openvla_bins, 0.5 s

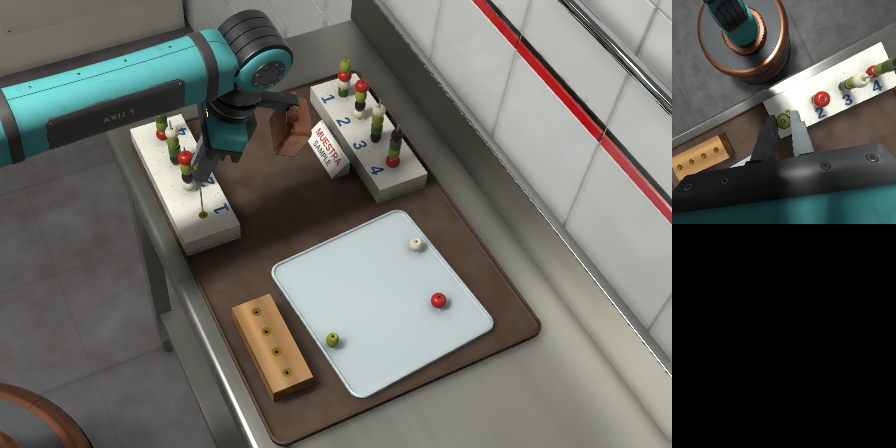R -196 -83 1289, -40 62 67, -22 -78 59, 18. Camera 1132, 5 -61 -79

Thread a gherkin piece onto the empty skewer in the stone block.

125 153 160 128 128 128 38
